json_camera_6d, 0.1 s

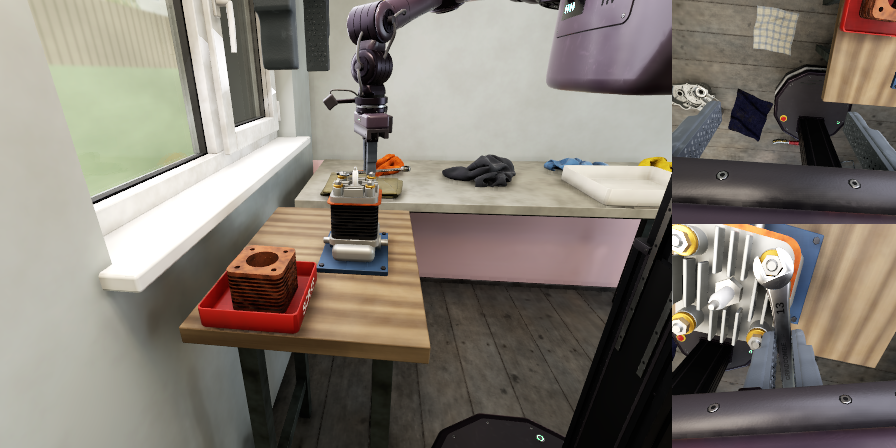R 76 -127 777, 2 92 40, -19 -39 90, 13. L -25 -129 259, 2 92 40, 14 -40 91, 110. Base. Camera 383, -2 -92 -40
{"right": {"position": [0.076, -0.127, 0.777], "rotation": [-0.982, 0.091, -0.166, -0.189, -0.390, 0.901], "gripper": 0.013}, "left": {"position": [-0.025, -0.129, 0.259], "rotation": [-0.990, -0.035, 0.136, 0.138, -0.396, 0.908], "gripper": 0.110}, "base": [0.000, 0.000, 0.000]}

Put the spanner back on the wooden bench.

{"right": {"position": [0.085, -0.129, 0.781], "rotation": [-0.982, 0.095, -0.166, -0.190, -0.383, 0.904], "gripper": 0.000}, "left": {"position": [-0.025, -0.129, 0.260], "rotation": [-0.990, -0.035, 0.135, 0.138, -0.395, 0.908], "gripper": 0.110}, "base": [0.000, 0.000, 0.000]}
